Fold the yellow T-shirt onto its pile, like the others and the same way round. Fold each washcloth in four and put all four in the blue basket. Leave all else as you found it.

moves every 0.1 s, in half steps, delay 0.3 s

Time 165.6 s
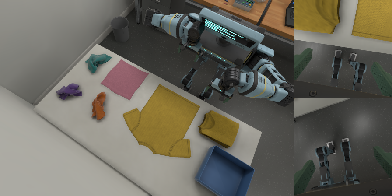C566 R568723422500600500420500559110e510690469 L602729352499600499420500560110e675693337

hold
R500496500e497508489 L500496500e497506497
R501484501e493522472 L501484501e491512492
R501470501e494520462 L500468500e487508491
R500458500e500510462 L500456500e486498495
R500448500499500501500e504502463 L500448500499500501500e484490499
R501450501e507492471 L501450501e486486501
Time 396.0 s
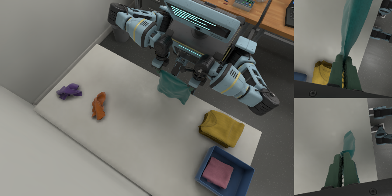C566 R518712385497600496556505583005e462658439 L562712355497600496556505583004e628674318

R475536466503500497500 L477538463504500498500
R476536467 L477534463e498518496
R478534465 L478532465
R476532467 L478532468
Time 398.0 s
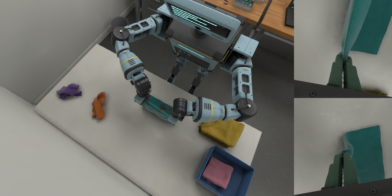C566 R494746350500600499556500583005e463682421 L539747320500600500556500583004e616694316

R482526475 L482526472
R482526475 L483526474
R482526475 L485524475
R485524475 L484524477
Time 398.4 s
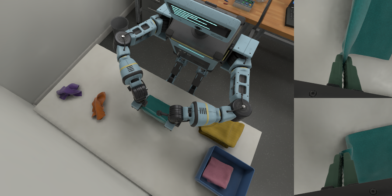C566 R490753344500600500556500583005e465686417 L535753314500600500556500583004e612697317

R485524478 L484524477
R484522479 L485524478
R485522481 L487522479
R487520482 L489520482
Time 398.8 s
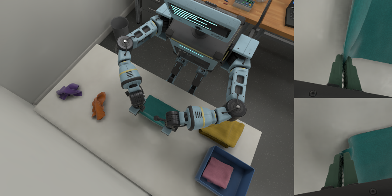C566 R486758338500600500556500583005e468690413 L531758308500600500556500583004e608700318

R492512488 L494512489
hold
hold
hold
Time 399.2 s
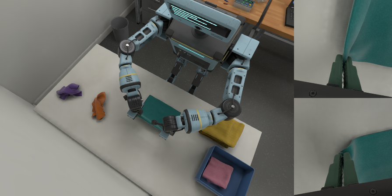C566 R483763334500600500556500583005e471694410 L528763304500600500556500583004e604703320

R504492507500502500508 L503492506500500500508
R509484514500502500490 L508484512500500500490
R513480518 L513478518e514482491
R516480521501500499500e489482512 L515480519
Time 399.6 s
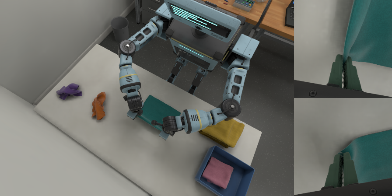C566 R483763334500600500556500583005e471694409 L528763304500600500556500583004e603703320

R518482522e491476513 L518482522501500499500
R516484523e488482516 L518484525
R519490529e485490519 L519488529
R522490532e486486517 L522488532
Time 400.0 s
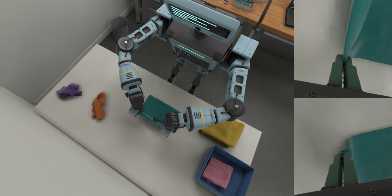C566 R486759338500600500556500583005e469691412 L531759308500600499556501583004e607701319

R524490533 L522490535
R524494536 L524496536
R524498536 L524500536
R524506536 L524508536
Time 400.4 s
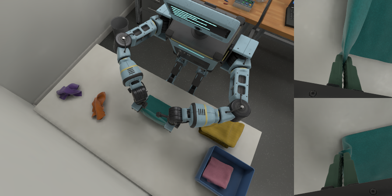C566 R491756344500600500556500583005e466687416 L535756314500600500556500583004e612699317

R524514536 L522514535
R524518533 L524518533
R521520530 L521520530
R519522526 L518522528
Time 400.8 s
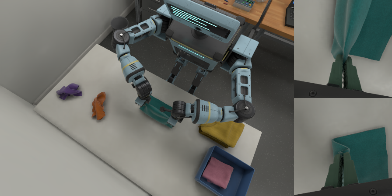C566 R496756352500600500556500583005e463686420 L541757322500600500556500583004e617699316

R518524525 L517522526
R515524522 L515524522e508504500
R512524519 L513524518
R511526518 L512524517
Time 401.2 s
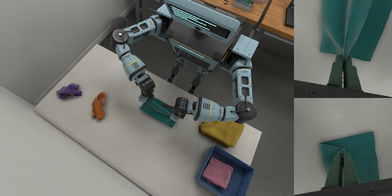C566 R501761359500600500556500583005e461687422 L545761329500600500556500583004e621702315

R510526515 L510526515
R509520511 L506522511
R504512507 L504512507
hold
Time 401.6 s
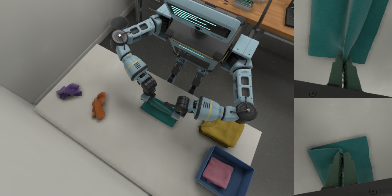C566 R503767363500600500556500583005e460689423 L548767333500600500556500583004e622703315

hold
hold
R503500506500500500511 L504500504501500499511
R507498510501500499527 L509498511501500499527
R509496511 L510498515
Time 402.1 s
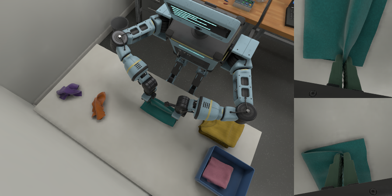C566 R504769364500600500556500583005e460691423 L549769334500600500556500583004e623705315

R509496514500500500539 L509498514500502500517
R510498515 L509498514
R509498514500500500533 L509496514
R509498514 L510496512
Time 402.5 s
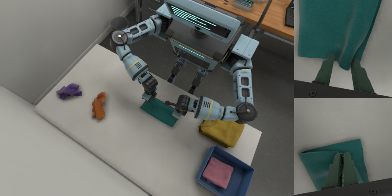C566 R505768366500600500556499583005e459690424 L550768336500600500556499583031e624705315

R508498515 L510496512
R506494517 L512494514
R508486518e496482510 L513488515500500500503
R509470519 L515470516
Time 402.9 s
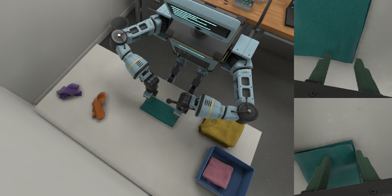C566 R507768369500600500556500583046e459690425 L552768339500600500556500583044e625705315

R506452517500500500504 L515452511500498500503
R499438516 L516438504
R493430513 L515430498
R495454509 L510454498
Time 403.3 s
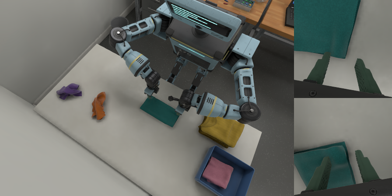C566 R509764373500600500556500583046e458686427 L555764342500600500556500583047e627703315

hold
R499500499
hold
hold
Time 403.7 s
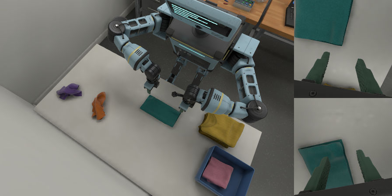C566 R508752376500600500556500583050e457681432 L558752342500600500556500583050e630697315

hold
R500500500500498500500 L494500497500496500500
R499500501500494500500 L487500496500490500500
R499500501500492500500 L481500496500484500500
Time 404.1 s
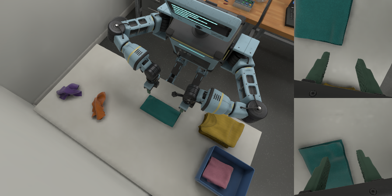C566 R508752376500600500556500583050e457681431 L558752342500600500556500583050e630697315

R497498503500492500500 L480500495500482500503
R496498502500492500500 L479500494500480500500
R494498503500492500500 L476500494500478500500
R495496506500490500500 L474502495500476500500
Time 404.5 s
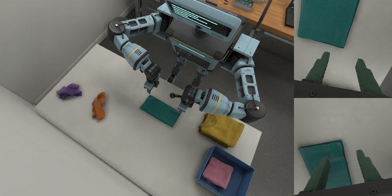C566 R508752376500600500552500585050e456681432 L555752342500600500548500588050e628697315

R493496507500488500500 L473502494499474499500
R492496506500488500500 L472502495497472500500
R490494507500488500500 L472502495499470501503
R489492512500488500500 L472502495500468500500
